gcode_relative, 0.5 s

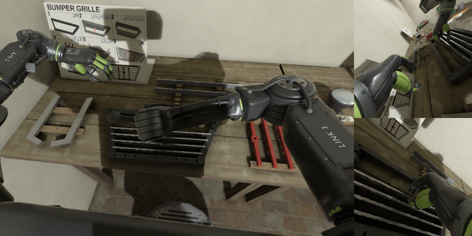R 392 104 45, 1 3 -100, 100 -4 1, 12, tips 14 34 124, 24 60 125, 7 61 125, -10 40 63, -22 40 57. L 547 339 118, 6 -42 -91, -15 89 -42, 39, tips 15 -20 124, 24 -74 125, 7 -74 125, -10 -40 66, -22 -39 59. Base. Head 6 55. Camera 96 11 545, 57 6 -82, 11 -99 0

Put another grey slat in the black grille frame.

T1 G91 G1 X23.1 Y-15.5 Z45.5 A-0.1 B-1.5 C0.3 S8.5
T1 M100 (thumb) 0.8 1.7 -0.5
T1 M100 (index) 0.0 -1.6 -0.8
T1 M100 (ring) 0.1 1.0 1.9
T1 M100 (little) 0.3 -0.9 1.8
